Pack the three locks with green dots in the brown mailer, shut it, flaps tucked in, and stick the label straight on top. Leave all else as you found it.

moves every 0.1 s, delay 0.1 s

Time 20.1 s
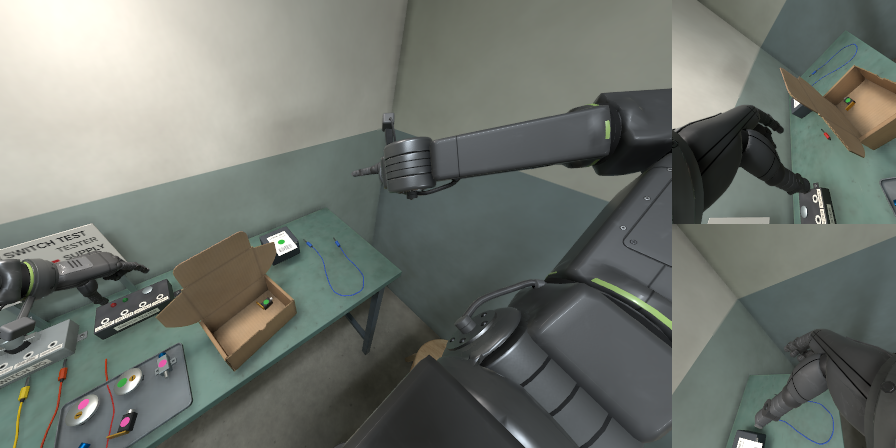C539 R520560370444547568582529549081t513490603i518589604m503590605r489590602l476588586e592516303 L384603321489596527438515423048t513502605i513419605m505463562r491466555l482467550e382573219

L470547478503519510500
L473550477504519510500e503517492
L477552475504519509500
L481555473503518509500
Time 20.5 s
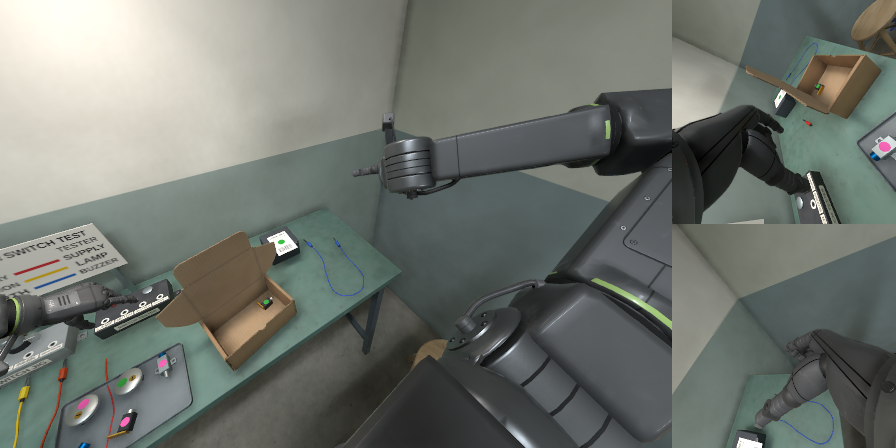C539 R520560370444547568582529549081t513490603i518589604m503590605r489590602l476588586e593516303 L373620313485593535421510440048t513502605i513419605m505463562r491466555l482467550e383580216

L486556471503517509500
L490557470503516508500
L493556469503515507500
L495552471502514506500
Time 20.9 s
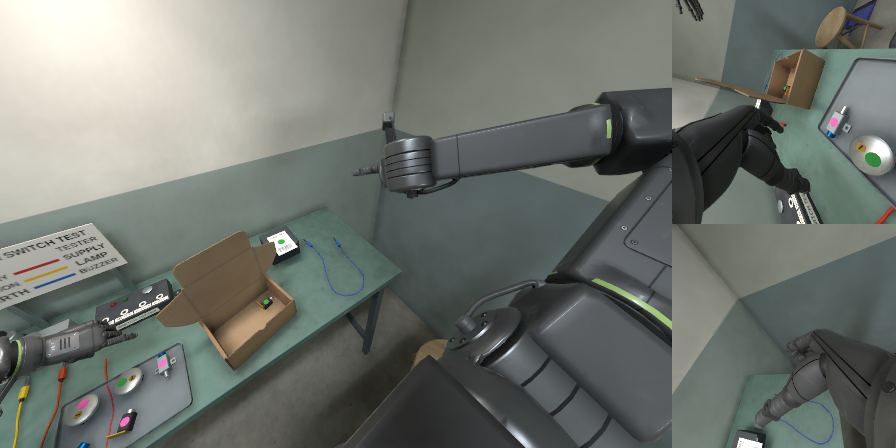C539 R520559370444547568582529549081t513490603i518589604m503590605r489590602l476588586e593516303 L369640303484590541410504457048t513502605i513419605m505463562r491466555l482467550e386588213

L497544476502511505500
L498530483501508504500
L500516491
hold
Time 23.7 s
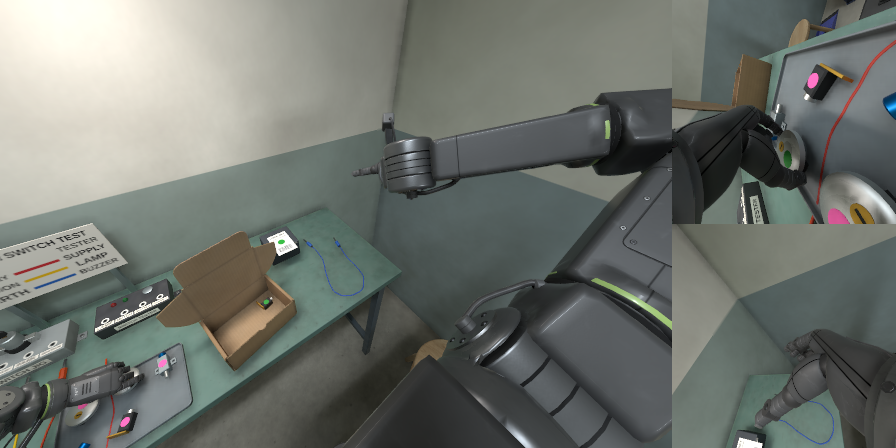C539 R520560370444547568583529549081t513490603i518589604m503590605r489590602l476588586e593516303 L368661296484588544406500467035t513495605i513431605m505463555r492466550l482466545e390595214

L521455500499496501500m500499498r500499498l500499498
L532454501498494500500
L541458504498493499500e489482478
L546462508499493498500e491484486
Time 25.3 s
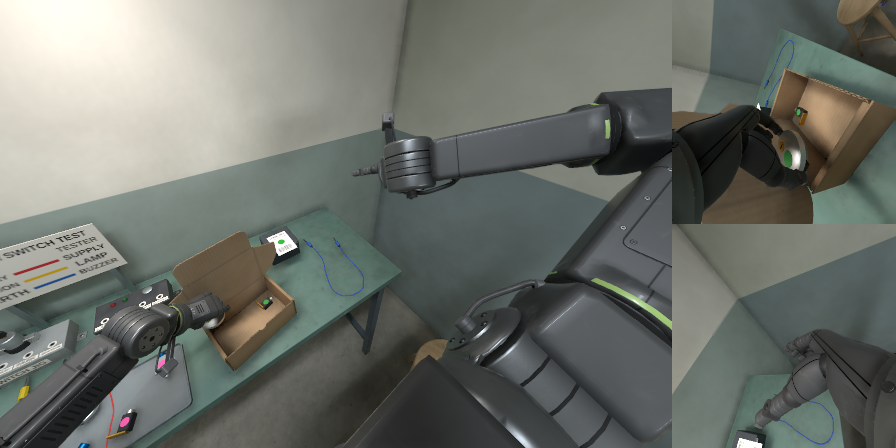C539 R520560370444547568583529549081t513490603i518589604m503590605r489590602l476588586e592516303 L421640328468589533425498434036t514495605i513431605m505462553r492464547l481465543e395595229

L510511517t500478498
hold
hold
hold
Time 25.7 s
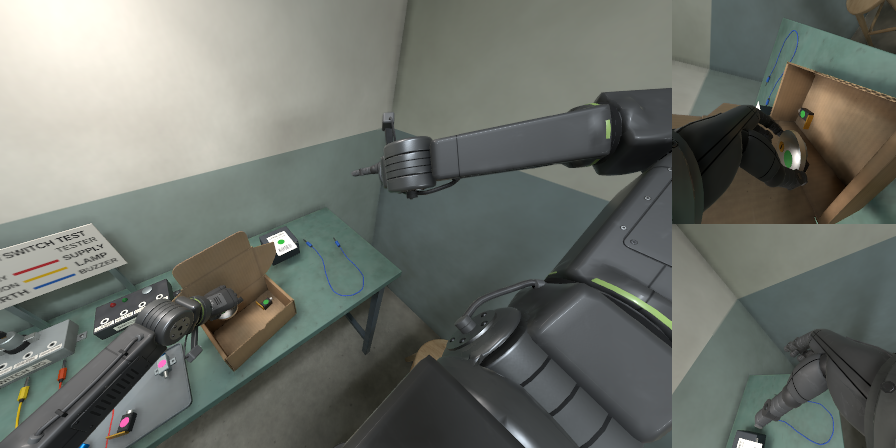C539 R520560370444547568583529549081t513490603i518589604m503590605r489590602l476588586e592516303 L424643333468588534426499432036t514495605i513431605m505462553r492464547l481465543e399597233

hold
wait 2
L500511498
L500523498
L500535498
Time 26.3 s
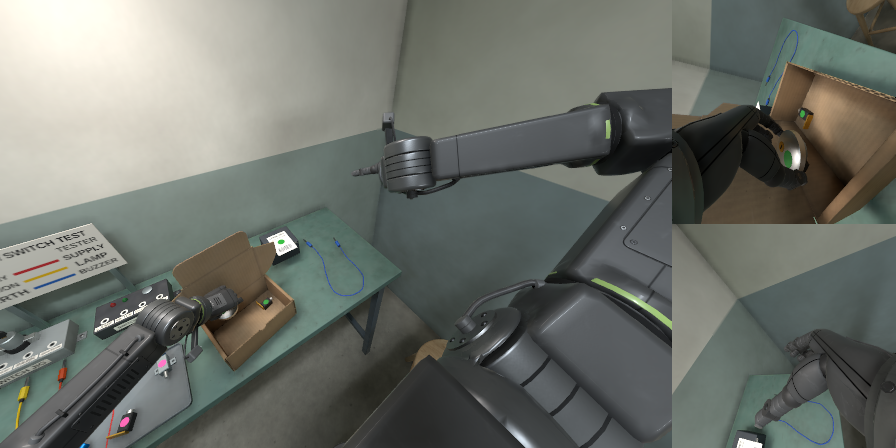C539 R520560370444547568582529549081t513490603i518589604m503590605r489590602l476588586e592516303 L423646333468588534426499432036t514495605i513431605m505462553r492464547l481465543e400599233

L499540499
L499539498500499500500
L500534499
L500525498
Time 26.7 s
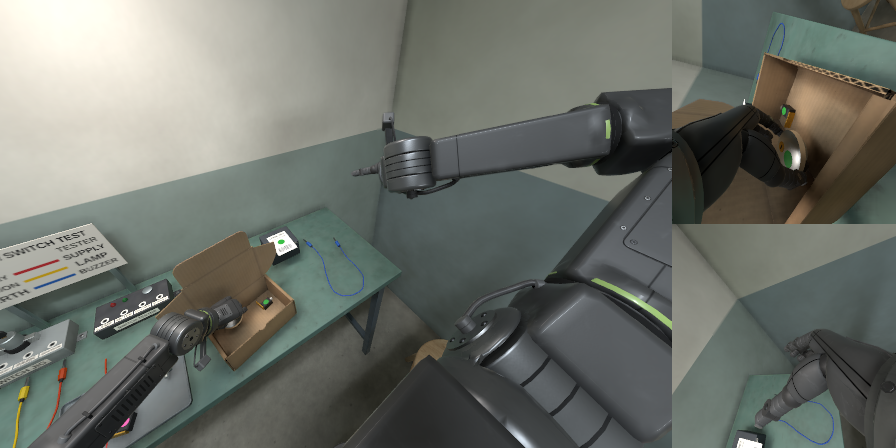C539 R520560370444547568583529549081t513490603i518589604m503590605r489590602l476588586e592516303 L423659333468588534427499432036t514495605i513431605m505462553r492464547l481465543e404603233

L500517498
L500509498
hold
hold
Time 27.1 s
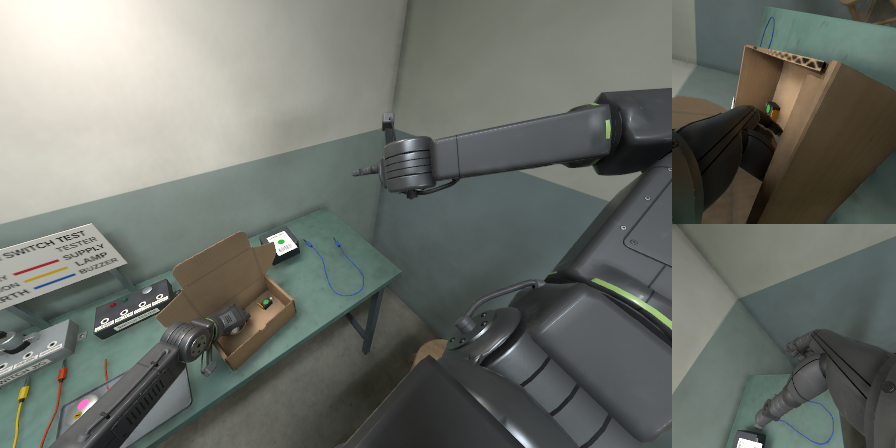C539 R520560370444547568583529549081t513490603i518589604m503590605r489590602l476588586e592516303 L423665333468588534427499432036t513495605i513431605m505462553r492464547l481465543e406605234

hold
Lt500483499i502516498
Lt500494500i501506500
Lt500501500i500499500
Lt500501500
Lt500502500i500498500
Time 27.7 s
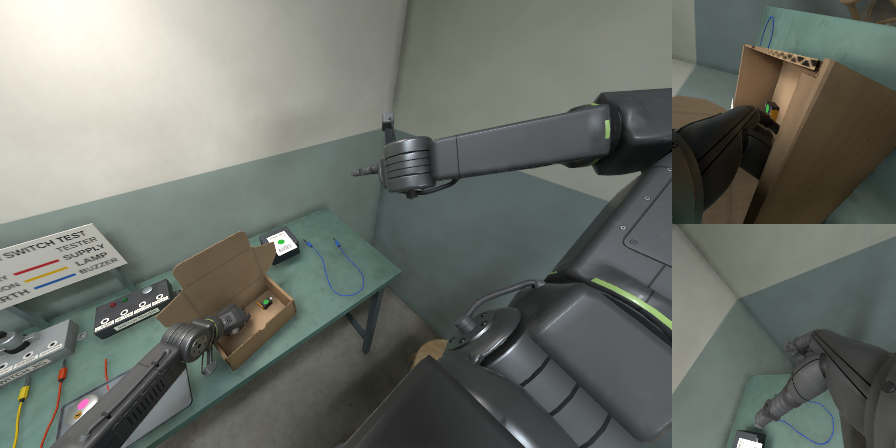C539 R520560370444547568582529549081t513490603i518589604m503590605r489590602l476588586e592516303 L423665333468588534427499432040t513498605i513428605m505462553r492464547l481465543e406605234

Lt500502500i500498500
Lt500505500i500493500m500500501r500501501l500501501
Lt500504500i500493500m500501505r500502503l500500502
Lt500501500m500500505r500501505l500501503
Lm500500505l501502505
Lm500500504r500500502
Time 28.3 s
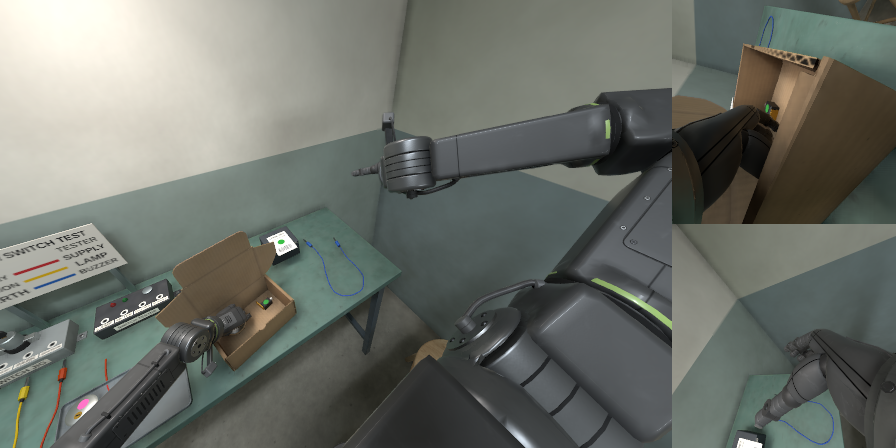C539 R520560370444547568582529549081t513490603i518589604m503590605r489590602l476588586e592516303 L423665333468588534427499432047t513501605i513421605m505463557r492466551l481466545e406605234

Lm500501504r500500502l500500502
L500498499l500500501
L500491499r500500502l500500501
L500481499
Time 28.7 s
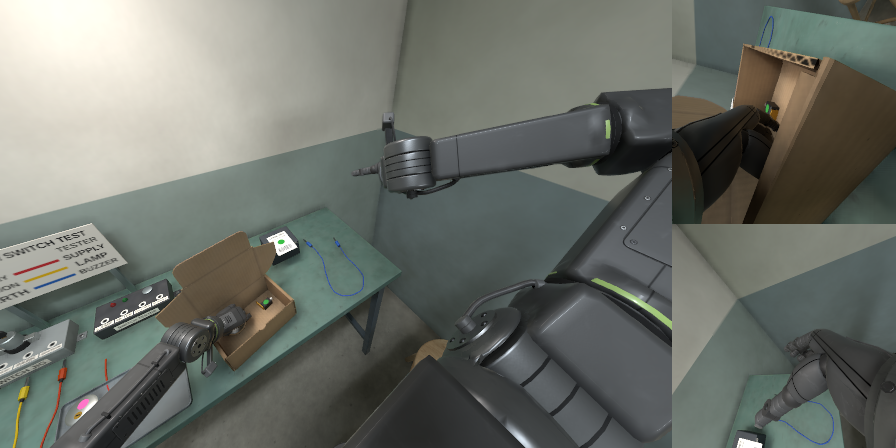C539 R520560370444547568583529549081t513490603i518589604m503590605r489590602l476588586e592516303 L423665333468588534427499432046t513500605i513421605m505463562r492466553l482467549e405604234

L500465498r500500502l500500501e487487498
L500452498
L500445497501498498500
L500447495502496497500t500498500i500503500
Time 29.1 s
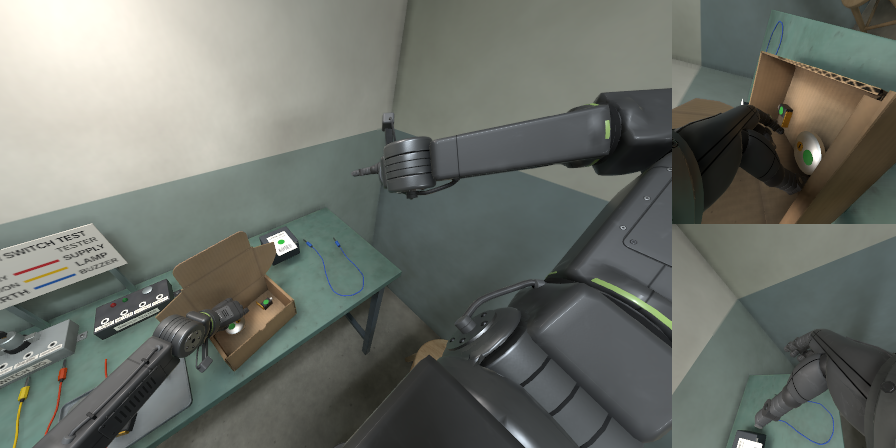C539 R520560370444547568582529549081t513490603i518589604m503590605r489590602l476588586e592516303 L423653333468588534427500432046t513500605i513421605m505463562r492466555l482467550e400600233

L500457492504491493500t500492500i500509500
L501469489505486491500t500489500i500512500
L498479485506482488500t500489500i500510500
L496484483507481488500t500492500i500505500
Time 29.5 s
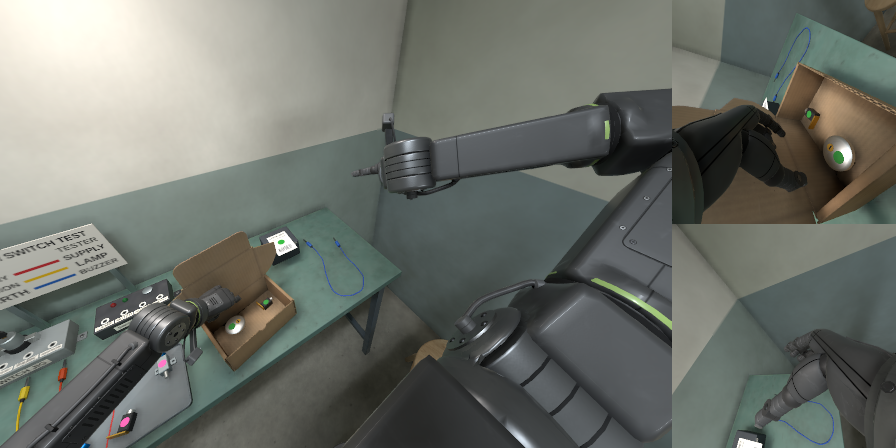C539 R520560370444547568582529549081t513490603i518589604m503590605r489590602l476588586e592516303 L424639331471589534436509424032t513492605i513431605m505463562r492466555l482467550e398600227

L492489480506481488500t500499500i500503500
L490492478506481488500t500498500
L487495476505481488500t500498499i500506499
L484497475505481488500t500499500i499500500
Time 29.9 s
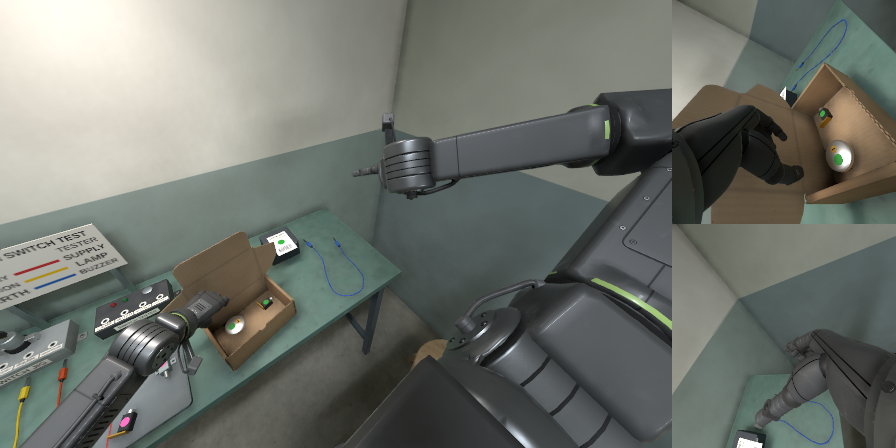C539 R520560370444547568582529549081t513490603i518589604m503590605r489590602l476588586e592516303 L421635324476591535458523412025t513487605i513436605m505463562r492466555l482467550e399606216

L481500473504481488500i500499500
L478502471504480488500
L476503469503480488500i500499500
L475504468503481488500t500499500
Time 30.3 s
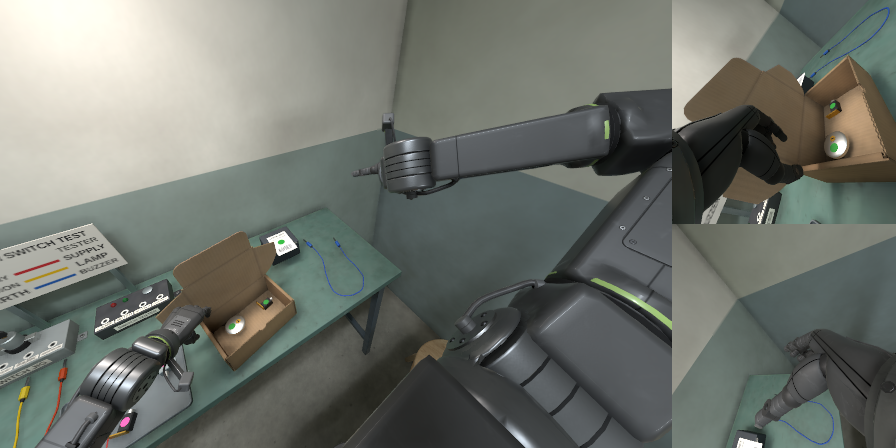C539 R520560370444547568582529549081t513490603i518589604m503590605r489590602l476588586e592516303 L415635315482592535484532407024t513487605i513436605m505463562r492466555l482467550e401610204

L473504468503481488500
L471505467503481488500
L470505466503481488500
L469505465503480488500
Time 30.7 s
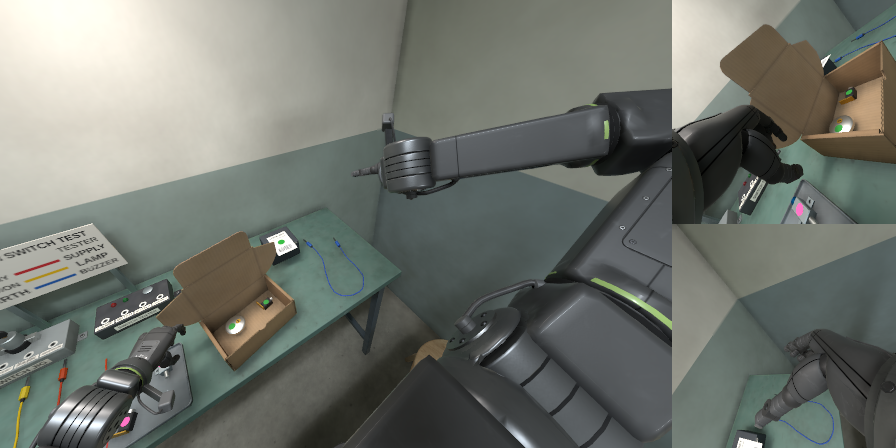C539 R520560370444547568582529549081t513490603i518589604m503590605r489590602l476588586e592516304 L405636304488593534511536407024t513486605i513435605m505463562r492466555l482467550e403611191

L469505465502480488500
L469505465502480488500
L468505465502481488500
L468505466503480488500
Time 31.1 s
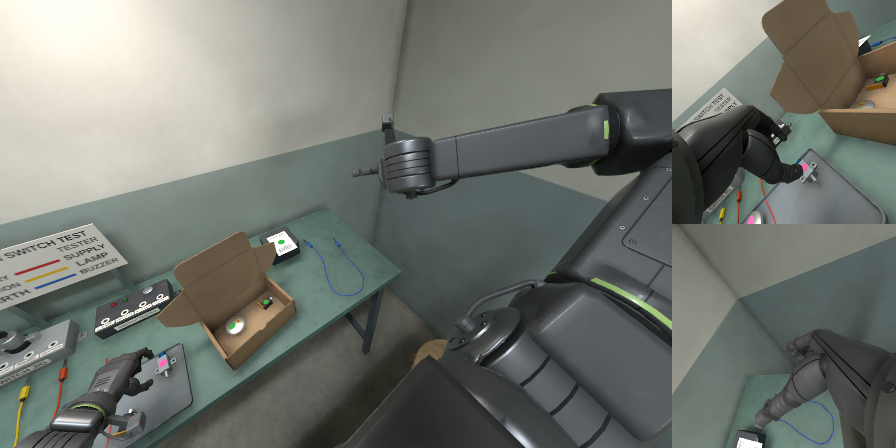C539 R520560370444547568582529549081t513490603i518589604m503590605r489590602l476588586e592516304 L394638292494593535538535414024t513486605i513435605m505463562r492466555l482467550e406610180

L469504467503480488500e506494475
L470504467502480488500
L471504468502480489500
L472505470502480489500
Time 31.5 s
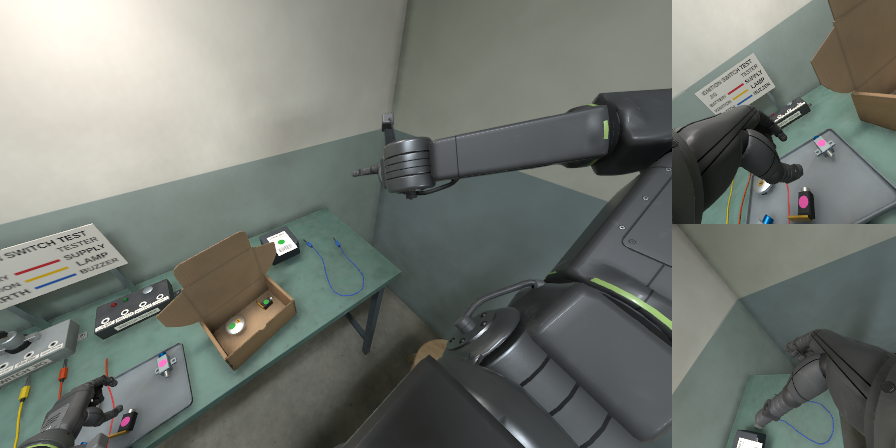C539 R520560370444547568582529549081t513490603i518589604m503590605r489590602l476588586e592516304 L383640280500593538562530427024t513486605i513435605m505463562r492466555l482467550e408608171

L474506472502480489500
L475507474502480489500
L478509476502479489500
L479510478502479489500
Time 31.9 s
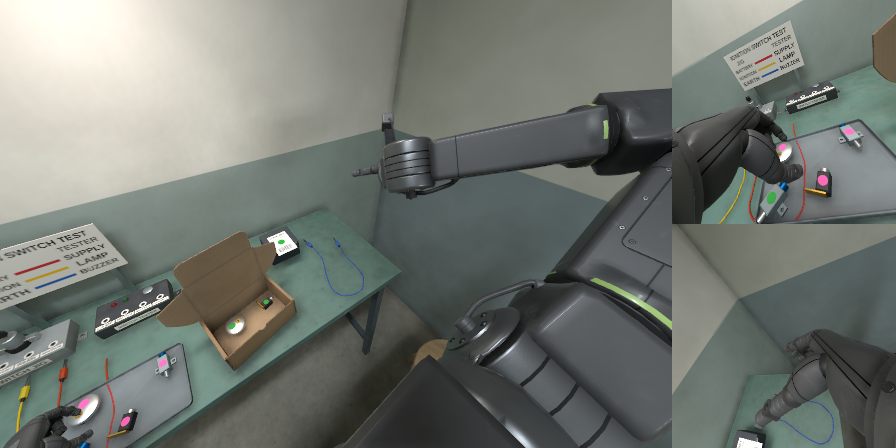C539 R520560370444547568582529549081t513490603i518589604m503590605r489590602l476588586e592516304 L374642271503591540581521446024t513486605i513435605m505463562r492466555l482467550e412609167

L481512480501479489500
L483514481501479490500
L486517484501479490500
L488519486501480490500
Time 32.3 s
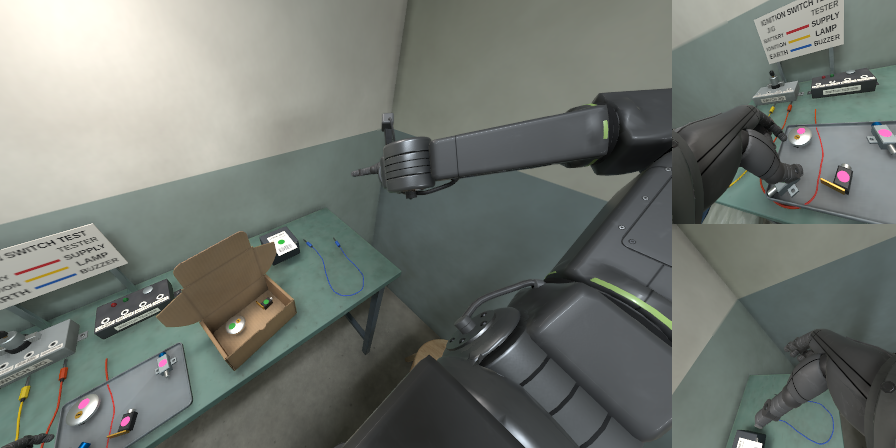C539 R520560370444547568583529549081t513490603i518589604m503590605r489590602l476588586e592516304 L367646264505590543594510469024t513486605i513435605m505463562r492466555l482467550e418614168

L490517489501482491500
L492514491500486493500
L496509494500491496500
hold
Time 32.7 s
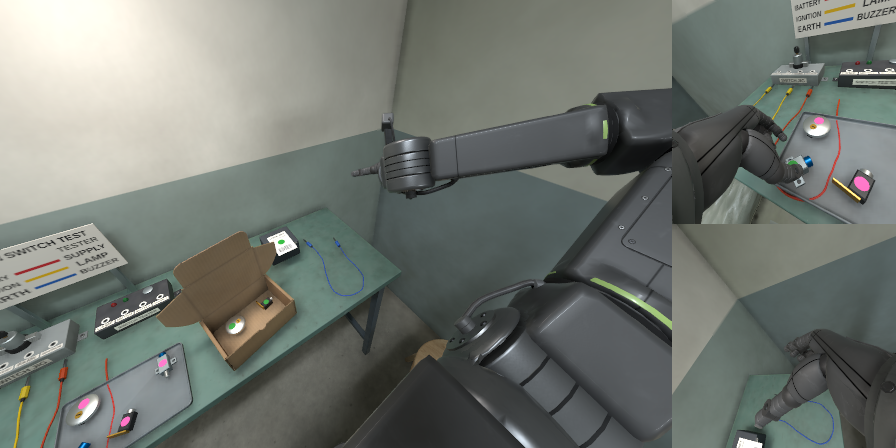C539 R520560370444547568583529549081t513490603i518589604m503590605r489590602l476588586e592516304 L364652260505589545599500489024t513486605i513435605m505463562r492466555l482467550e421617171

hold
hold
L500509500
L500518500
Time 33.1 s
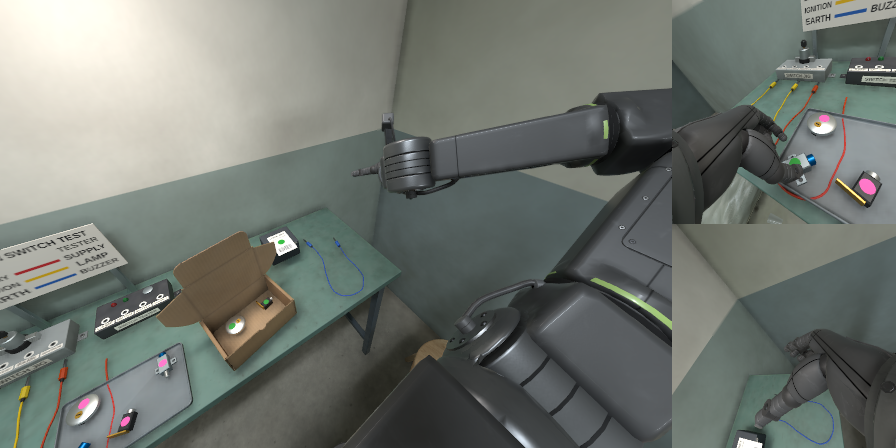C539 R520560370444547568583529549081t513490603i518589604m503590605r489590602l476588586e592516304 L363654260505589545600499491024t513486605i513435605m505463562r492466555l482467550e422618172

L500525499
L501525499t500497500i500503500e505504503
L501521498t500495500i500505500e503503502
L501516499t500495500
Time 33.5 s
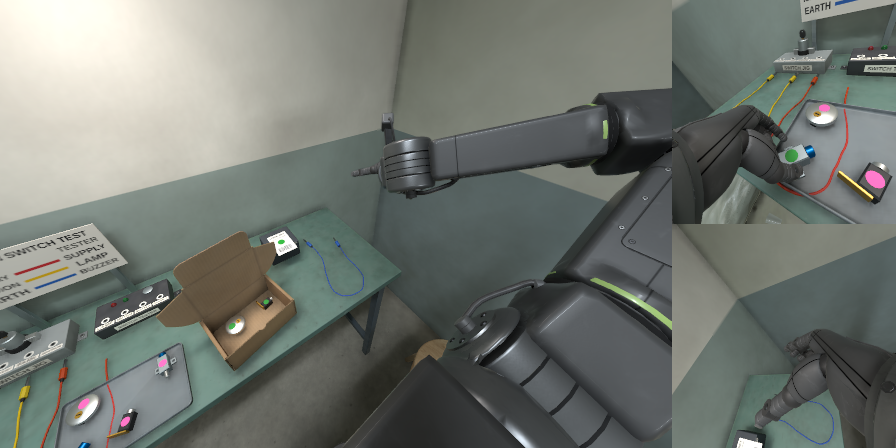C539 R520560370444547568583529549081t513490603i518589604m503590605r489590602l476588586e592516304 L364662260505589545600499491020t513484605i513438605m505463562r492466555l482467550e424619173

L500510499t500495500i500505500
Lt500495500i500505500
Lt500495500i500505500
Lt500495500i500505500
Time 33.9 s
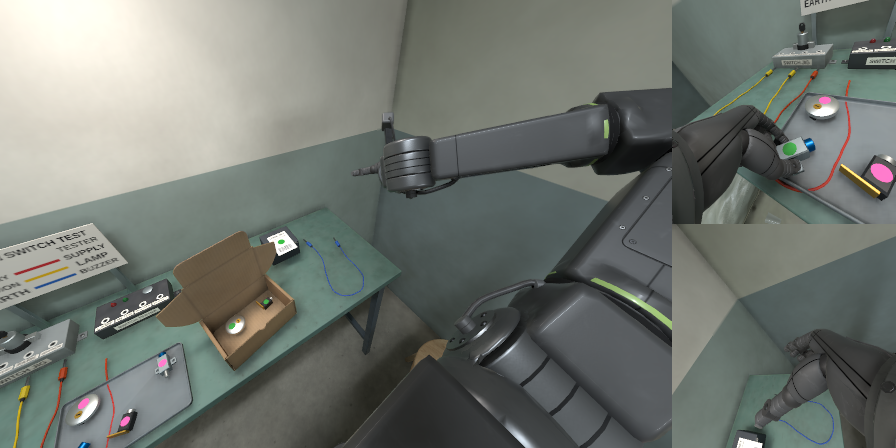C539 R520560370444547568583529549081t513490603i518589604m503590605r489590602l476588586e592516304 L363665260505589545600500491012t513478605i513443605m505463562r492466555l482467550e424620173

Lt499500500i500503500
Lt500493498i501508498r500500499
Lt501485495i502515495m500500498r500500497l501500498
Lt502478492i503520492m500500497
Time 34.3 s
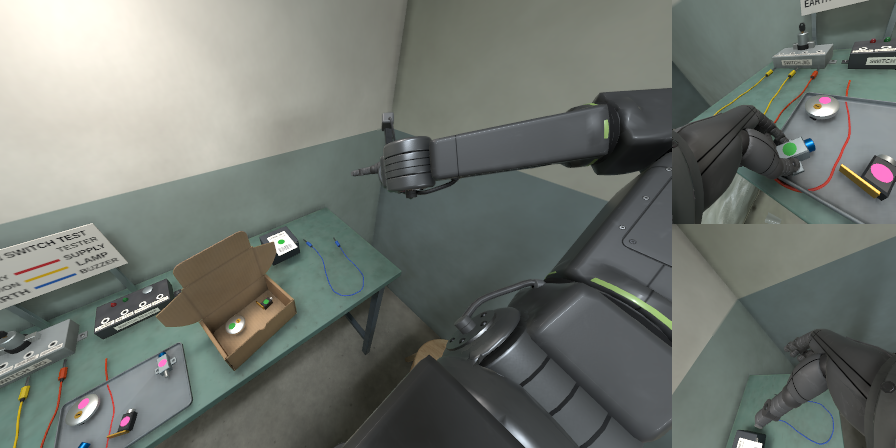C539 R520560370444547568583529549081t513490603i518589604m503590605r489590602l476588586e592516304 L363665260505589545600500491010t513477605i513445605m505463561r492466554l482467549e424620173

hold
L501498499t502479493i504520493m500500497r500500498l500500498
L501493499r500500498
L501485500m500500497r500500498l500500498
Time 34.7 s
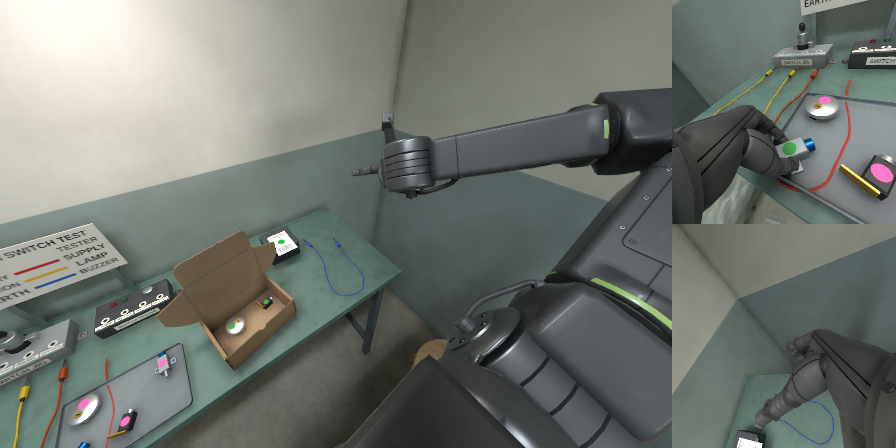C539 R520560370444547568583529549081t513490603i518589604m503590605r489590602l476588586e592516304 L364664260505589545600499491009t512476604i516446606m505463558r492466551l482467547e424620173

L505472504501503501500
L510462510501507501500t504479493i500520492m500500498r500500498l501499498
L520459519501513501500t505479493m500500498r500500498
L528463528501517501500
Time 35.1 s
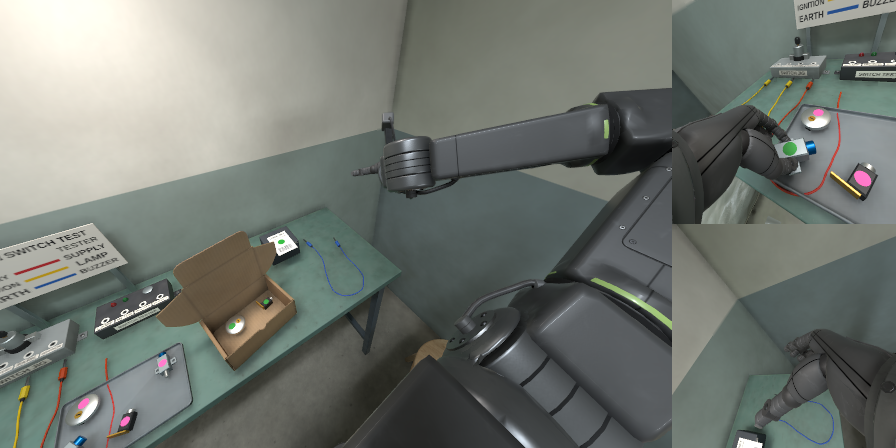C539 R520560370444547568583529549081t513490603i518589604m503590605r489590602l476588586e592516304 L367653263507589545599501484009t512476604i515446605m505463555r492466549l483466545e421618172

L536469536502520501500t505479493m500499498r499499498l500500498e483494508
L539475540502520501500e485497515
L542480542502519501500e488501520
L543483543502519501500
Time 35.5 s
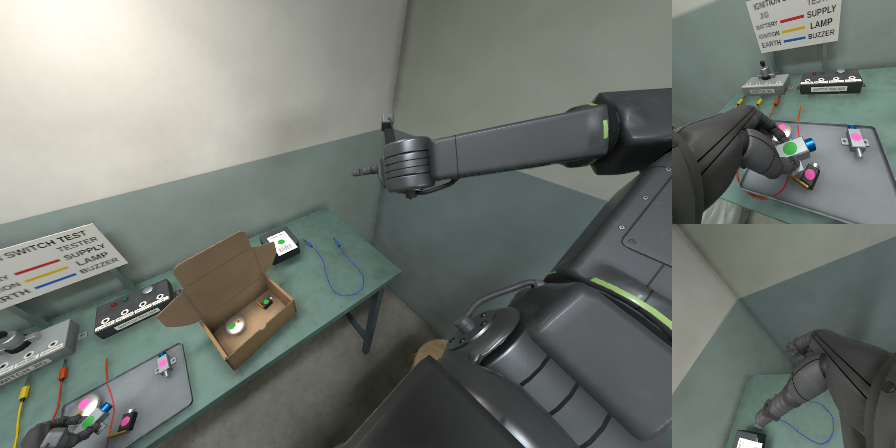C539 R520560370444547568583529549081t513490603i518589604m503590605r489590602l476588586e592516304 L380644277516589544592502462009t514476604i514446605m505462553r491465547l482466543e416617176

L544486544502519501500r500499499l500499500
L544488544502518501500
L544491544502518501500
L545492544501518500500
